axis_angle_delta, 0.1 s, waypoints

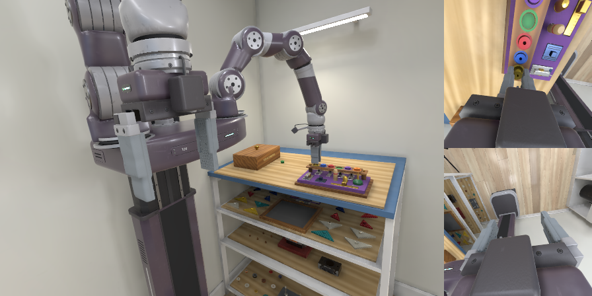R 332 -246 315, 0 0 -100, 0 -100 0, 94. L 244 527 93, 0 0 -100, 1 -100 0, 19. Base. Camera 551 -401 405, -66 72 -23, 75 65 -11

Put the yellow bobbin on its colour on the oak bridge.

right position: 0.0 0.0 0.0; rotation: 0.74 -0.67 0.02 0.1
left position: 0.1 0.0 -0.3; rotation: 0.30 0.88 0.38 0.2; gripper: 1.4
base: 0.0 0.0 0.0
